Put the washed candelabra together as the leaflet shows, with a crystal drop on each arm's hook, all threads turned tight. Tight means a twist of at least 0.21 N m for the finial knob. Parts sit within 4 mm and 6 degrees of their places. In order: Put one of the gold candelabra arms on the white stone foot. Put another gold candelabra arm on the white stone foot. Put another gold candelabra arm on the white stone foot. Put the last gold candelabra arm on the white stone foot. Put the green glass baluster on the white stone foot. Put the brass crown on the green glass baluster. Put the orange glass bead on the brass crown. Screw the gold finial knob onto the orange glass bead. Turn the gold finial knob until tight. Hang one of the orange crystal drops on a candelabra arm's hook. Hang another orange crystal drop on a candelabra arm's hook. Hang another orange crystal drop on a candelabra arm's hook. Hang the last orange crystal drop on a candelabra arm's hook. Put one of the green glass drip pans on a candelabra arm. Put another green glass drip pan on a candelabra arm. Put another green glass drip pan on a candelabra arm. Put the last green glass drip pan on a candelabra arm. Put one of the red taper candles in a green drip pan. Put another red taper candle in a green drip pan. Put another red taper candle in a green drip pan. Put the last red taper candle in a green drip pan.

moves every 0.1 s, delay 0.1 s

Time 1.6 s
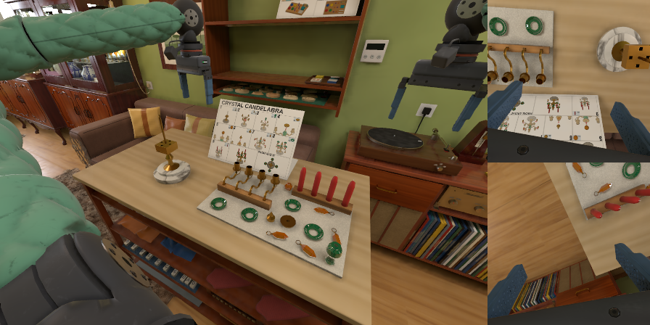C533 R604540359500600500423500564110e660507247 L461542414500600500423500564110e356509346 E540532

R500478498e498482506 L500477498e504476504
R500478498e498482506 L500478498e504477504
R500477498e498482506 L499477498e504477504
R500477499e498481506 L499477498e504476503
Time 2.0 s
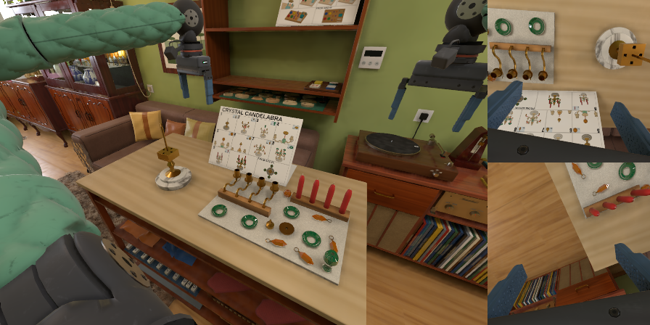C533 R604541359500600500423500564110e660506247 L461542414500600500423500564110e356508346 E540532

R500479498e498482506 L500478498e504477504
R500477498e498481506 L500477498e505475504
R500475498e498481506 L500476498e505474504
R500477498e498482507 L500477497e504476504
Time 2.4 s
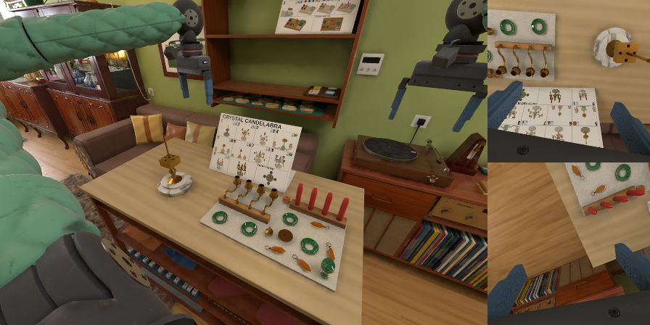C533 R604541359500600500423500564110e660507247 L461542414500600500423500564110e356509346 E540532

R500477498e498481507 L500476498e504475504
R500476499e497479506 L499475498e504474504
R500476499e497480506 L499476498e504474504
R500477498e498481506 L500477498e505475504
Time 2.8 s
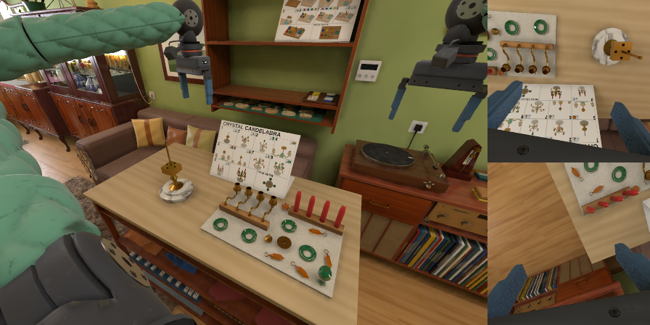C533 R604541359500600500423500564110e660506247 L460542413500600500423500564110e355508345 E540532

R500477498e498481506 L500477498e505475504
R500476498e498481506 L500476498e505475504
R500477498e498481507 L500476497e505475504
R500476498e498481507 L500475498e505474504
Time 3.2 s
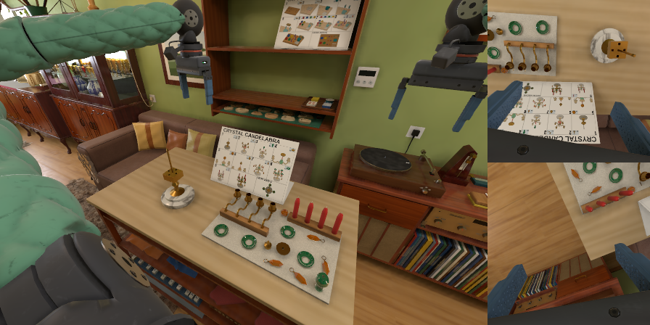C533 R604541359500600500423500564110e660506247 L461542413500600500423500564110e355508345 E540532

R500477498e498481507 L499477498e504475504
R500480498e498482506 L499480498e504477504
R500485498e499485506 L500485497e504481505
R501489498e498491507 L500488498e504485505
